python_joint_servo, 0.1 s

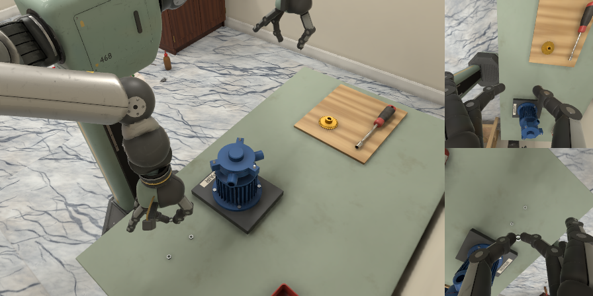R joints 123 36 -127 110 -66 19 -60, 509 -212 138, 0 0 -100, -77 -64 -1, 5, tips 0 -13 144, 23 84 143, 0 10 145, -23 79 145. L joints 157 53 -139 118 -83 35 -40, 433 341 292, 0 0 -100, 100 0 0, 47, tips 0 33 145, 23 -103 129, 0 -32 146, -23 -103 129. Torso joints 703. Base. Camera 869 -401 761, -48 49 -73, 75 66 -5
right.servo_j([2.147, 0.632, -2.213, 1.924, -1.150, 0.328, -1.055])
right.gripper.move(0.005)
right.move_thumb(0.000, -0.013, 0.144)
right.move_index(0.023, 0.084, 0.143)
right.move_middle(0.000, 0.010, 0.145)
right.move_ring(-0.023, 0.079, 0.145)
left.servo_j([2.735, 0.923, -2.418, 2.051, -1.453, 0.614, -0.690])
left.gripper.move(0.047)
left.move_thumb(0.000, 0.033, 0.145)
left.move_index(0.023, -0.103, 0.129)
left.move_middle(0.000, -0.032, 0.146)
left.move_ring(-0.023, -0.103, 0.129)
torso.move(0.703)
base.move(0.000, 0.000, 0.000)

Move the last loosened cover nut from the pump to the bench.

right.servo_j([2.015, 0.630, -2.224, 1.906, -1.097, 0.204, -1.058])
right.gripper.move(0.000)
right.move_thumb(0.000, -0.007, 0.142)
right.move_index(0.023, 0.083, 0.143)
right.move_middle(0.000, -0.001, 0.140)
left.servo_j([2.736, 0.924, -2.418, 2.054, -1.453, 0.614, -0.689])
left.gripper.move(0.048)
left.move_index(0.023, -0.102, 0.129)
left.move_ring(-0.023, -0.102, 0.129)
